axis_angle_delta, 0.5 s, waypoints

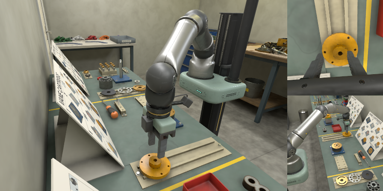R 588 428 76, 0 -1 -100, 2 100 -1, 50. Base. Camera 816 794 447, -40 -81 -42, -90 44 2

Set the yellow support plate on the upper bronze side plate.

position: 0.8 1.2 -1.6; rotation: 0.75 -0.66 -0.07 0.3
base: 0.0 0.1 0.0
